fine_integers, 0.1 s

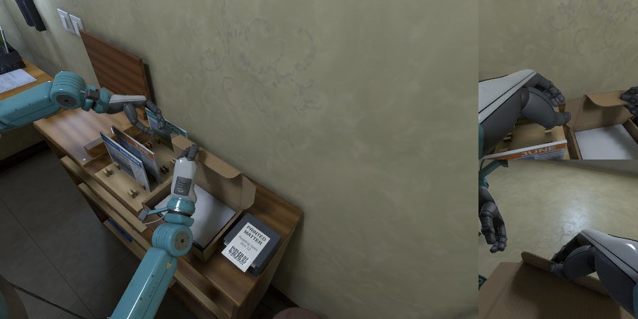R 604 31 230, 73 64 -24, 28 4 96, 0, tips 16 42 124, 21 54 127, 5 55 125. L 589 182 230, 22 -66 -72, -96 -29 -3, 23, tips 16 -27 124, 21 -66 126, 4 -65 125. Base. Camera 350 -372 700, 51 47 -72, 72 -70 6
60356,3084,23012,10496,19155,16141,0,1597,4217,12381,2147,5405,12673,467,5513,12530,58854,18151,23038,20582,-15469,8621,2322,1574,-2721,12406,2116,-6554,12559,374,-6533,12503,0,0,0

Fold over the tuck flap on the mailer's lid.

61133,3233,20448,9362,18201,16568,0,1625,6090,11573,1932,3142,11701,483,4394,12024,61696,18603,22825,20651,-15054,8664,2341,1555,-2696,12407,2110,-6535,12565,384,-6523,12503,6,0,0
